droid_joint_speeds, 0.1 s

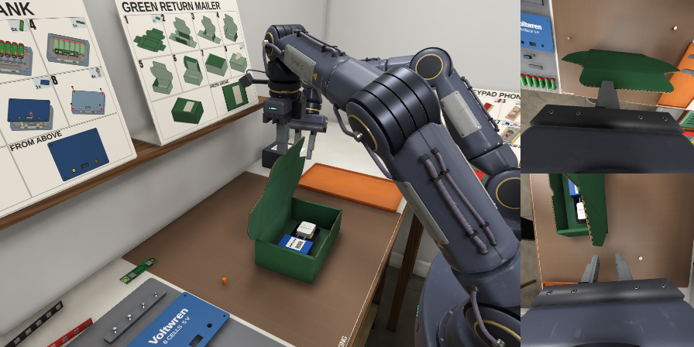R joints -3 42 -6 58 6 84 -96, 578 -189 178, -7 37 -93, 100 8 -5, 30. L joints -16 41 26 54 -33 100 40, 524 50 294, 0 0 -100, 8 -100 0, 0. Torso joints 451. Base. Camera 192 696 593, 46 -77 -45, -86 -52 0

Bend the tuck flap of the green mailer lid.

[0.00, 0.01, 0.00, -0.01, 0.00, 0.00, 0.00, 0.73, 0.07, -0.17, 0.02, 0.41, 0.06, -0.21, 0.13, 1.00, -0.001, 0.000, 0.000, 0.00]
